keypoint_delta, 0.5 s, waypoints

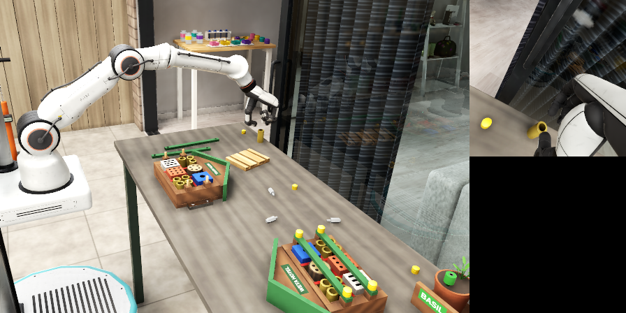R 138 649 1615, -1 100 0, 93 1 36, 20, tips 24 38 154, 24 96 156, 9 62 105, -14 57 94, -31 56 85. Base. Camera 720, 2 44 90, 100 -4 0

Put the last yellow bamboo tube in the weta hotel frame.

R503505500507501502499500498t499499500i500500500m500500499r500500499l500500500 B500500500
